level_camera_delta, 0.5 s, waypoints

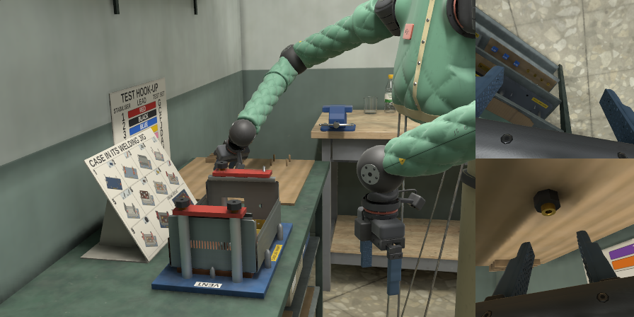R -69 500 1863, -34 72 61, -87 1 -50, 50. L 252 480 962, 0 100 0, 18 0 -98, 110. Base. Camera 583, -1 24 97, 100 4 0

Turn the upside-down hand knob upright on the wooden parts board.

R499556505502500501500 L500500500 B500500500
